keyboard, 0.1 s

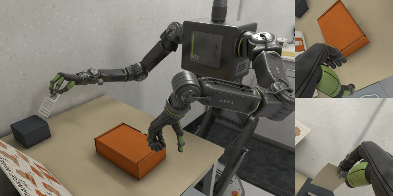R -417 421 916, -55 50 -67, -32 -87 -39, 0, tips 15 41 123, 21 50 126, 4 53 124, -12 46 121, -27 49 110. L 63 449 567, 20 96 -17, 74 -27 -61, 52, tips 15 -13 124, 21 -80 125, 4 -80 125, -13 -81 121, -28 -83 109. Base. Camera 1402, -1 44 90, 100 2 0

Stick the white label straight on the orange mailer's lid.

R> d13 r2 s12 k1 j1 L> a3 f1 x1
